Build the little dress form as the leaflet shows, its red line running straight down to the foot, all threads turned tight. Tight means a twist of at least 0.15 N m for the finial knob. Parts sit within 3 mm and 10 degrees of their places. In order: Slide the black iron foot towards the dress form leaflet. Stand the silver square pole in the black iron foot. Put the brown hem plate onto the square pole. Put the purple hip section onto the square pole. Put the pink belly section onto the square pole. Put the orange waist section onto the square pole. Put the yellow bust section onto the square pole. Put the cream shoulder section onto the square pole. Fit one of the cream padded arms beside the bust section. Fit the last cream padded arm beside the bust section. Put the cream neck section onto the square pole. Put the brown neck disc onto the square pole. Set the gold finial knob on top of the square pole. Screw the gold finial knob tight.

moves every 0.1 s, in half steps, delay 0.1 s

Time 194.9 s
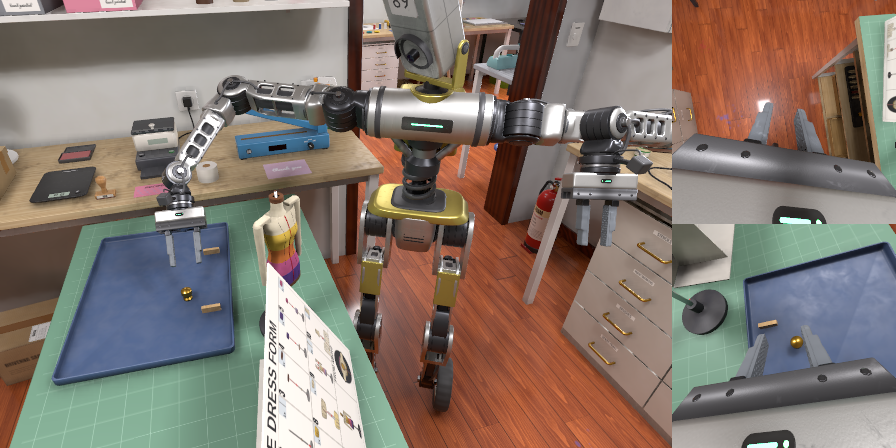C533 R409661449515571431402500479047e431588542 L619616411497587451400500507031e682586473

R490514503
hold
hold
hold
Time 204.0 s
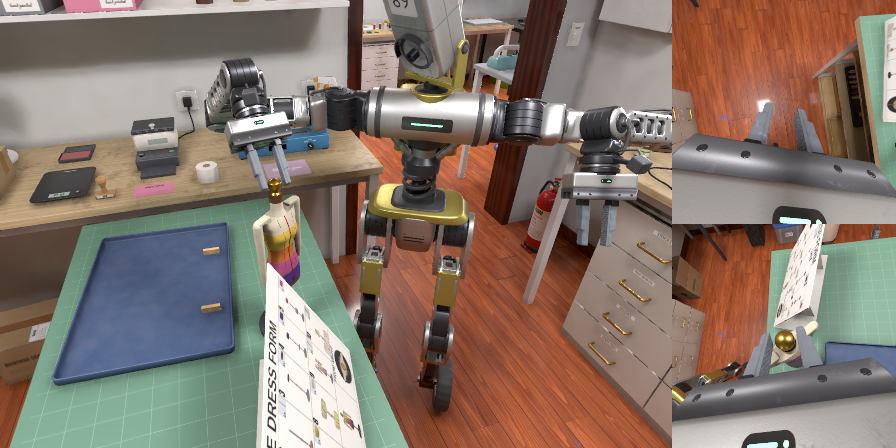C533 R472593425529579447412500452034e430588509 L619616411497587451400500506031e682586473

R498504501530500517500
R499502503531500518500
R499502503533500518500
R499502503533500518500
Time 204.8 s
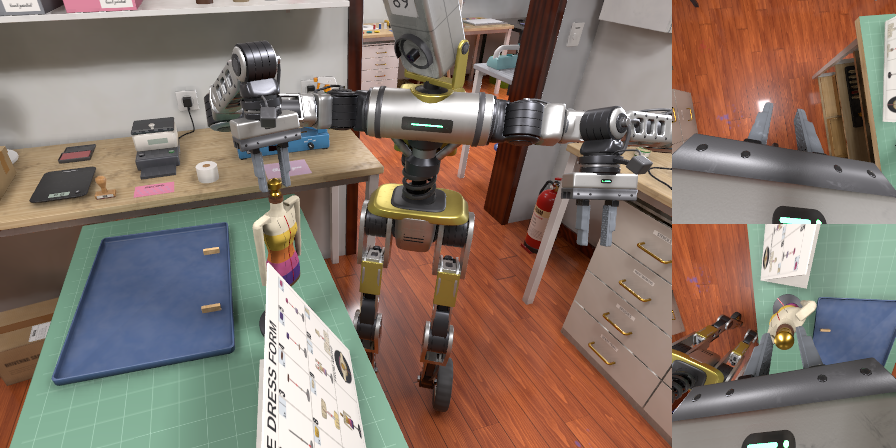C533 R472594426506599490412500452034e439576486 L619616411497587451400500506031e682586473

R499500503519500511500e517464485
R498500501512500507500
Re505486497
R500500500
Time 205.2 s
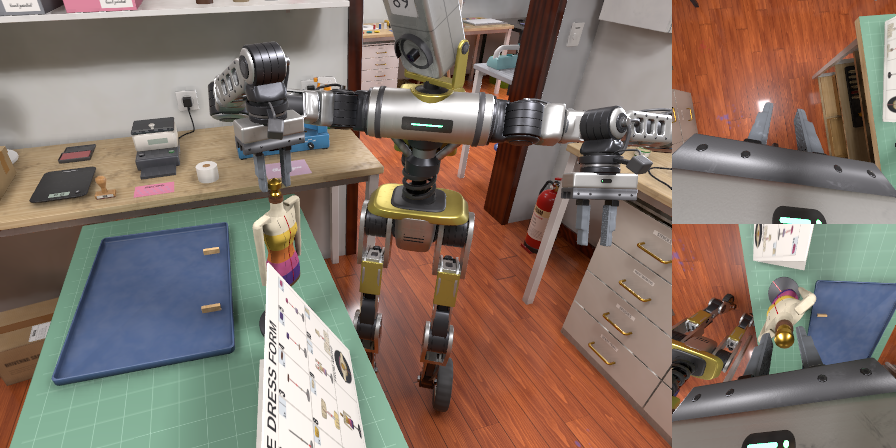C533 R472594427500600500412500452034e442571484 L619616411497587451400500507031e682586473

hold
hold
R500500500500466500500e502480508 L477510493498508501500
R500500500500432500500e502464519 L451520486497516504497
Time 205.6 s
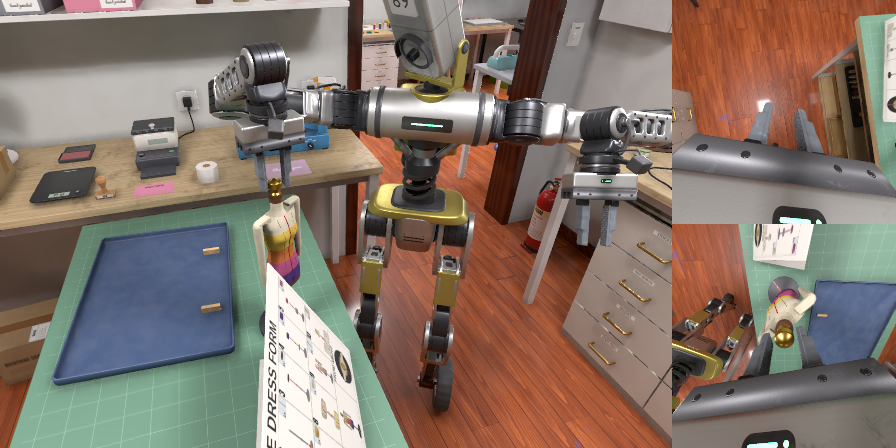C533 R472594427500600500418500443034e442569485 L618617410495587450400500509031e682586472

R500500500500412500500e504456522 L427530482496522506500
R500500500500402500500e506458522 L412536478495528507500
R500500500500398500500 L403540478493532508500
R499500498500398500500e500498500 L398542478491532509496
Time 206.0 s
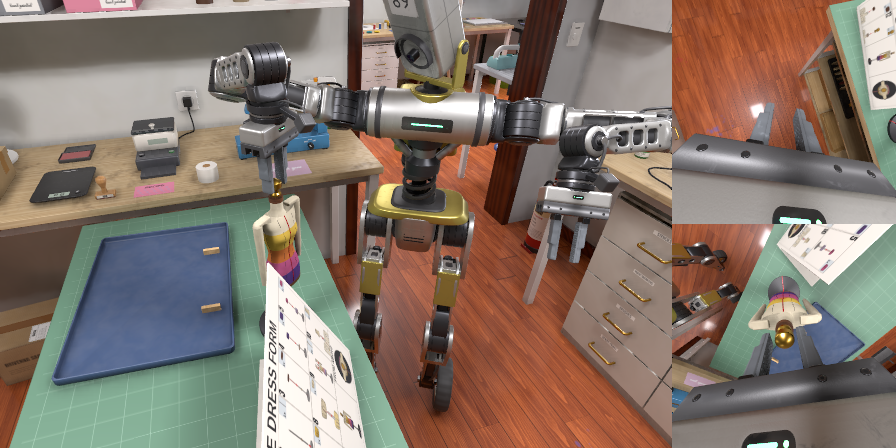C533 R472593427500600500474500404034e443562489 L600625406482584450404496528028e676581461

R499502498502398499500e501496502 L397542478492532511500
R500500500500396500500e502492504 L397544483494534510500
R500498500500396500500 L398542487493534508500
R500500500500398500500 L399542488491534509495
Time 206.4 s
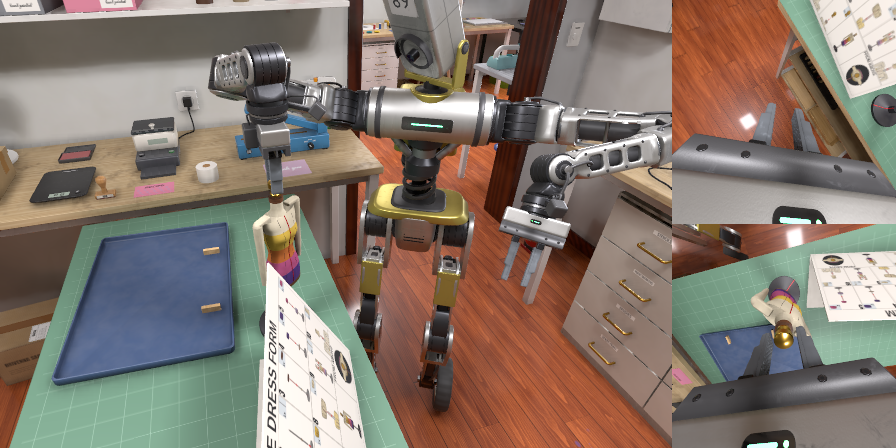C533 R472594427500600500540500408034e443561489 L580633402466581452413493548024e669579450

R500502500502406499500e500502500 L398544491492534511500
R500500500500422500500e503490505 L397542494494534510497
R500498500500454500500 L397542498493534508500
R500500500500482500486 L397542503491534509497
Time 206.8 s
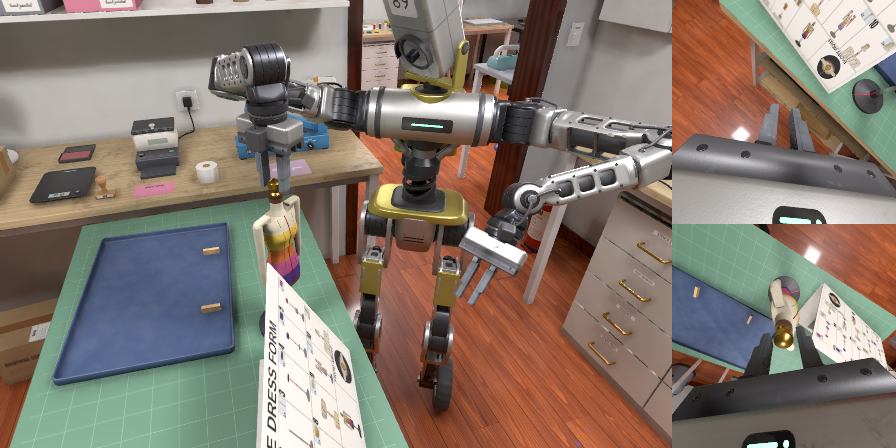C533 R472594427500600500587500451034e443561489 L555643401448575459431491571016e652583434

L397544507492534511500
R500500500500506500500 L399542511494534510497
R500500500500536500500 L400542519493534508500
R500500500500568500493 L401542525491534509500
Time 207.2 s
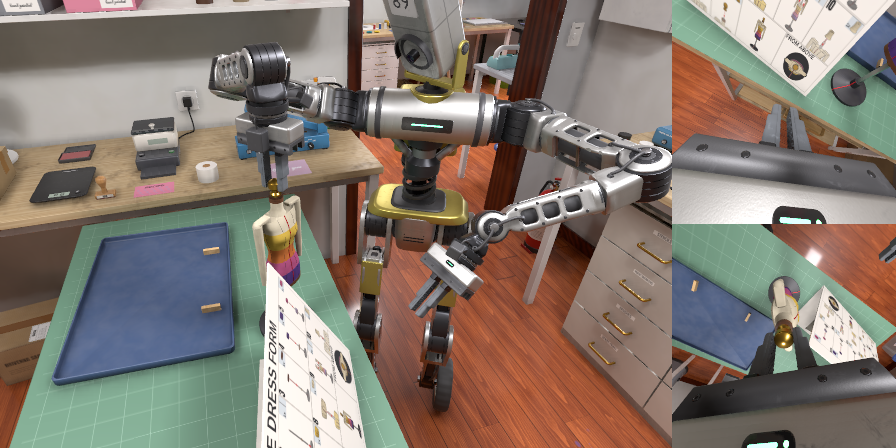C533 R472594427500600500582500443025e443561489 L533653403434570470451491587010e636590426

R500500500500590500500e503486505 L404542535491534509500
R500500500500600500500 L406542540493532508497
R500500500500604500500 L408542544493532508500
R500500500500606500500 L410540548493532508500
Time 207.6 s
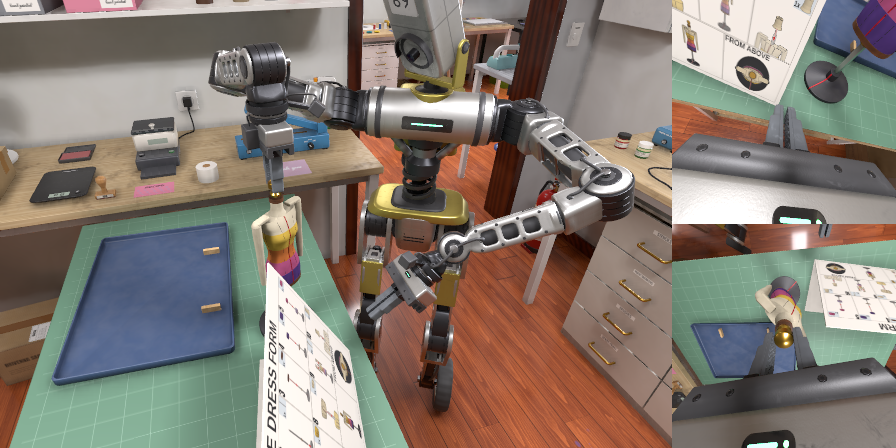C533 R472594427500600500525500403025e443558490 L512662412425564484475494597004e619597422

R500500500500606500500e504486509 L412540549493532508500
R500500500500606500500 L412540549493530508495
R500500500500606500500 L415540545495528507500
R500500500500606500500e503486507 L423538539495524507500
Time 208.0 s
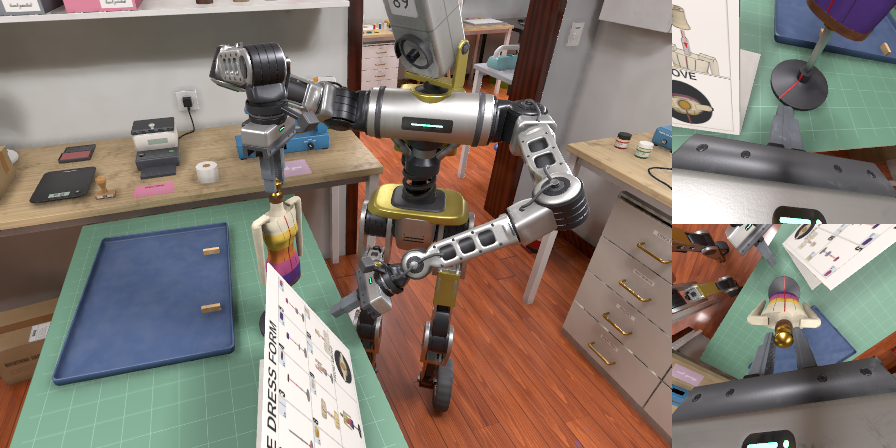C533 R472594427500600500448500414025e444556491 L493671423419559500498498600000e599600424

R500500500500606500500 L438532523495516504500
R500500500500606500500 L453530513499508503500
R500500500500606500500e506484508 L471522505
R500500500500606500500 L489518501500500500500
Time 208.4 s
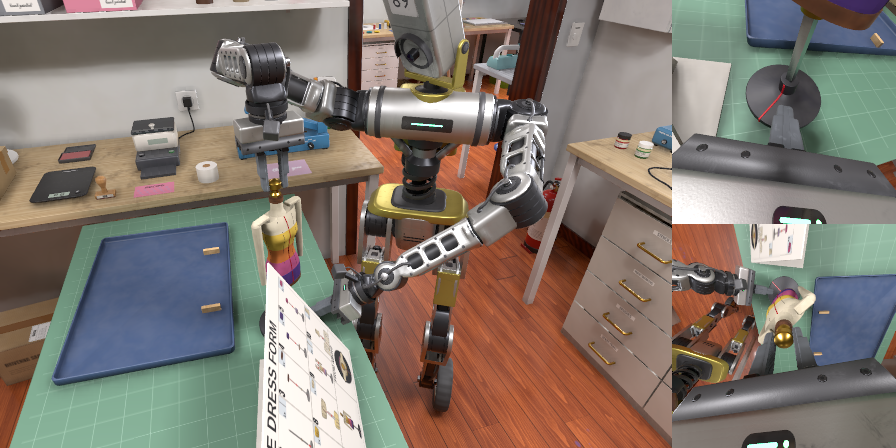C533 R471594427500600500406500467025e445554492 L483677426418557505506500600000e586602427

R503500501500606500500 L499512498
R500500500500606500500 L500512500
R500500500500606500500e510482506 L500508500
R500500500500606500500
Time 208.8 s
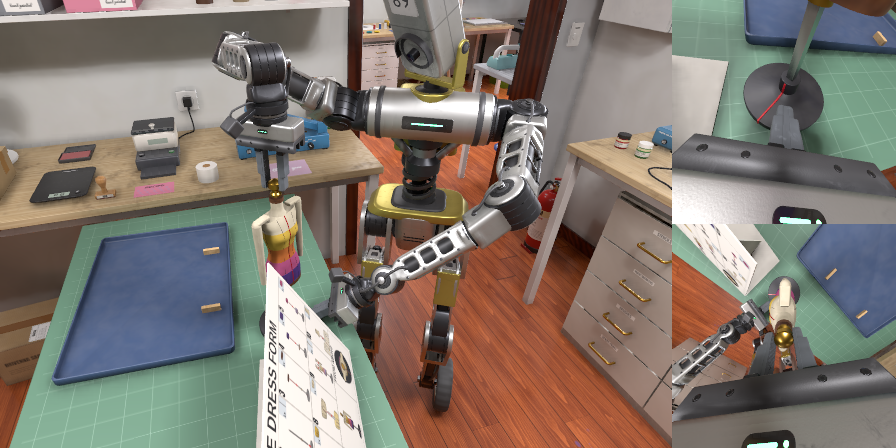C533 R472594427500600500410500544025e446551493 L482679426418557505506500600000e584604428

R499500498500606500500
R499500498500606500500
R499500498500606500500
R500500500500606500500
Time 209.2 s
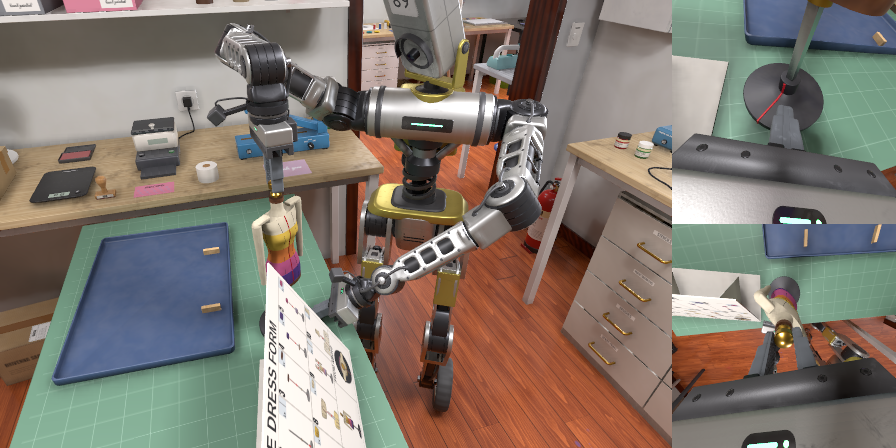C533 R472594427500600500478500598025e449546495 L482679426418556505506500600000e585605428

R500500500500606500500e500502500
R499500498500604500500
R499500498502596499500
R499500498500582500500
